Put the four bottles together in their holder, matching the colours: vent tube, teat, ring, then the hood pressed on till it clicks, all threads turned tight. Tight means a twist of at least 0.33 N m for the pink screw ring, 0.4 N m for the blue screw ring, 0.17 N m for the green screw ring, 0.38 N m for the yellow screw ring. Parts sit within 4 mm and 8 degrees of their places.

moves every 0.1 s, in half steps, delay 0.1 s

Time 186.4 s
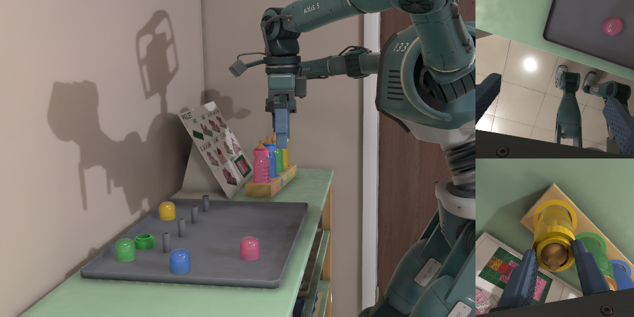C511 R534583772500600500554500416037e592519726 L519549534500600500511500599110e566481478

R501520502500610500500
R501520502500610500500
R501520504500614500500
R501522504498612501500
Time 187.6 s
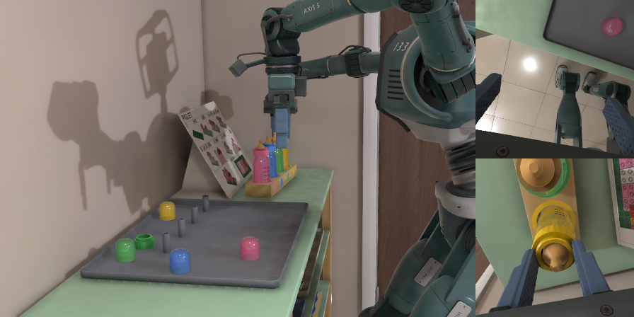C511 R534583772500600501406500535037e592519726 L519548534499600500511500599110e566480478

R501526504499610503500
R501526504498610501500
R501528504498610501500
R501528504498612501500
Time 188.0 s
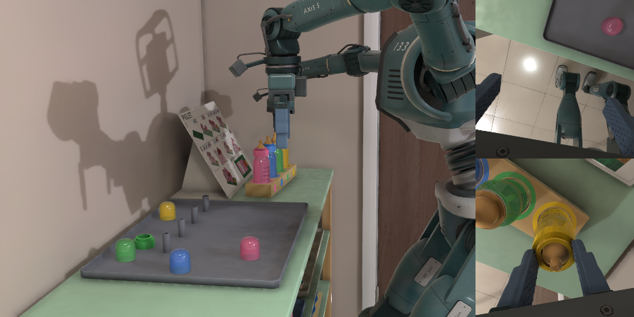C511 R534583772500600500462500592037e591518726 L519549534500600500511500599110e566480478

R501528504500606500500
R501528504499568498500
hold
hold
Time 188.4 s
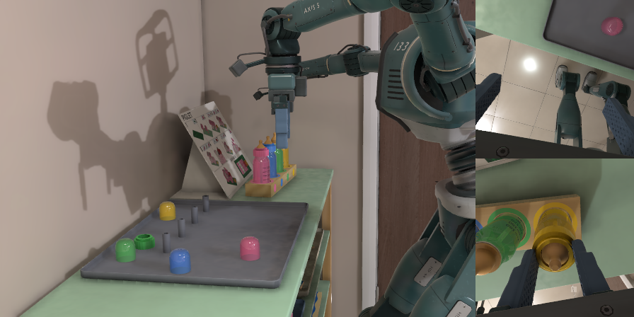C511 R533583772499600500521500598037e591518726 L519549534499600500511500599110e566480478

hold
R503516503
R503504503500494500510
R503500501500452500508
R503496501502406499500
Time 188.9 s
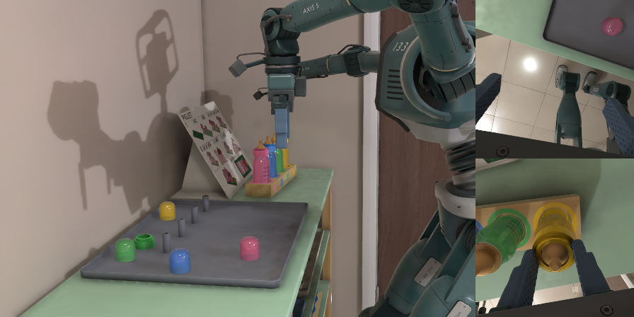C511 R534583772499600500520500598038e592518726 L519549535500600499511501599110e566480478

R500496500502386499500
R500498500502384499500
R500500500500382500500
R500502500500384500500
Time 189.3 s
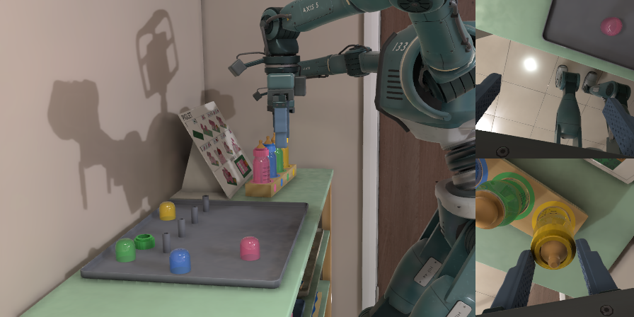C511 R534583772500600500445499583045e593518726 L519548535500600499511501599110e566480478

R500500500502384499500e497494499 Le500500500
R500500500502384499500
R500500500500382500500
R500502500502384499500
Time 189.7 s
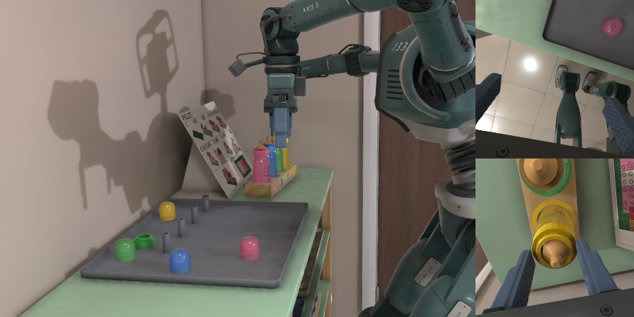C511 R534582772500600500401500511045e592518726 L519548535500600499511501599110e566480478

R500500500502384499500
R500500500500382500500
R500500500500384500500
R500502500502384499500
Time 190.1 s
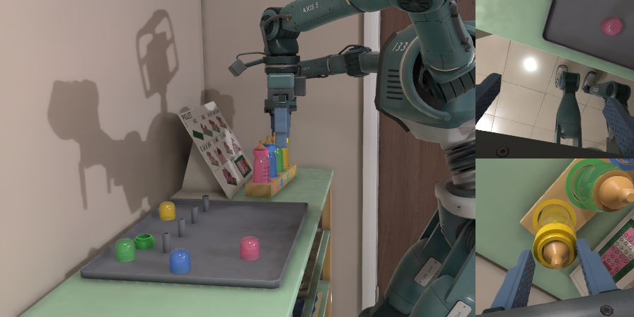C511 R534582772500600500429500430045e592518726 L519548535500600499511501599110e566480478

R500500500502384499500
R500500500500384500500
R500500500500384500500
R500502500500382500500e500496500
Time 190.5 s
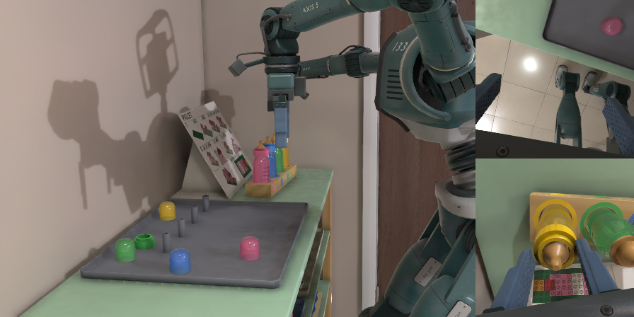C511 R534582772500600500508500400045e592519726 L519548535500600499511501599110e566480478

R500502500500382500500
R500500500500384500500
R500500500502384499500
R500500500502382499500
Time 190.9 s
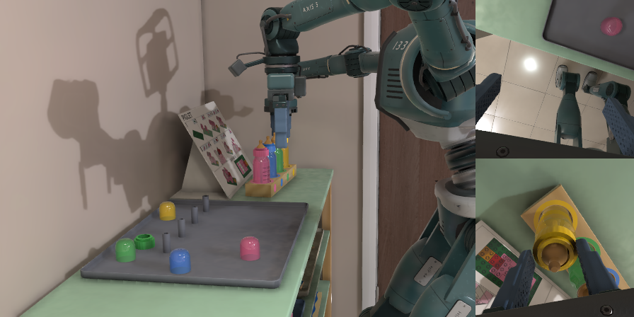C511 R534583772500600500582500443045e592519726 L519548535500600499511501599110e566480478

R500500500500384500500
R500502500500392500500
R500510500500432500500
R500518500500476500500
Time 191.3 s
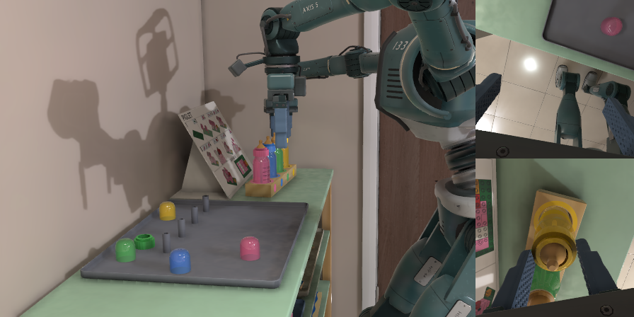C511 R534583772500600500597500525045e592519726 L519548535500600499511501599110e566480478

R500516500500496500500
hold
hold
hold
R500518500500546500484
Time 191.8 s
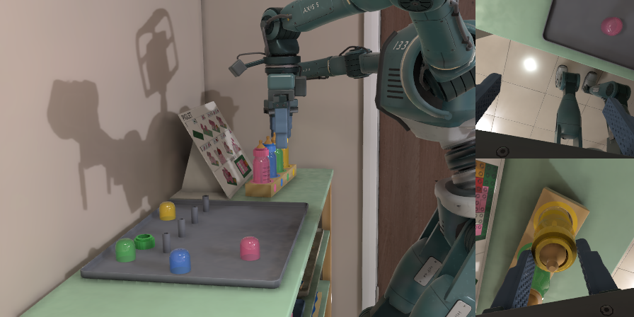C511 R534583772499600500594500535045e592520726 L519549535500600500511500599110e566480478

R500520500498592501500
R498522501498610501500e496498500 Le501500502
R499526503497612499500
R499528503498612501500
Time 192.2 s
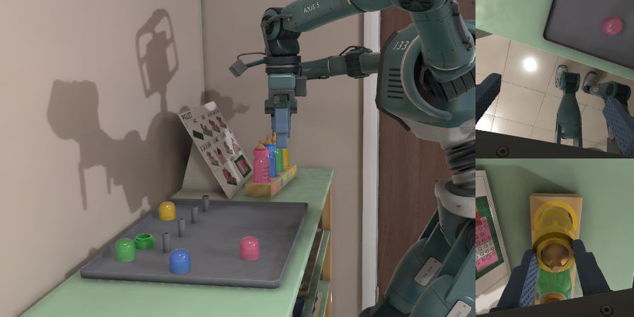C511 R534583772500600501599500483037e592519726 L519549534500600500511500599110e566480478

R501530502499612503500
R499532503499612503490
R499534503498612501500
R500536504500612500500
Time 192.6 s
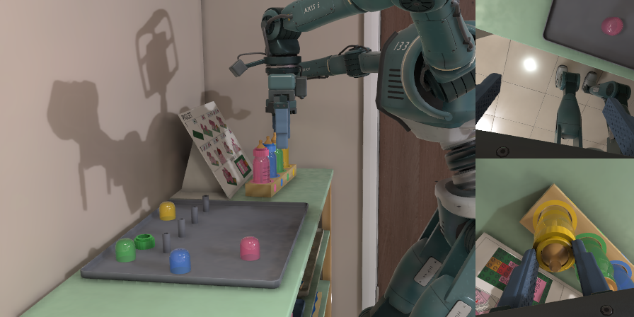C511 R534583772500600500554500416037e591519726 L519549534499600500511500599110e566480478

R500538504500610500500
R500542504498612501500
R500544504498612501500
R500546504497612499500
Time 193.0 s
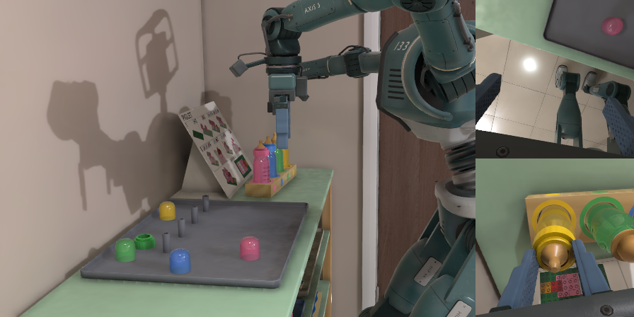C511 R534584772499600500475500403037e591519726 L519549534499600500511500599110e566480478

R500548504497610499500e496504500
R501550504497612499500
R500552504497612499500
R500552504497606499500
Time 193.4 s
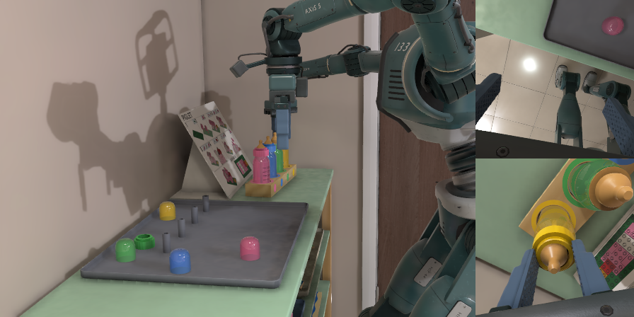C511 R534584772499600501412500453037e591519726 L519549534499600500511500599110e566480478

R501554504498602501500
R501554504496600501500
R500552504496602501500
R500552504498600501500
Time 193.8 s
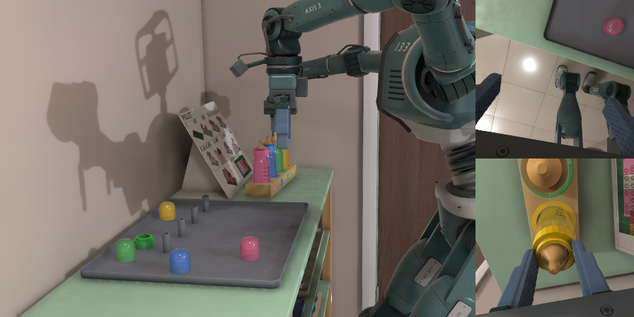C511 R534584772500600501404500528037e590519726 L519549534499600500511500599110e566480478

R500552504498596501500
R501552502501578502500
R500552500503552501500
R498552501502532499500
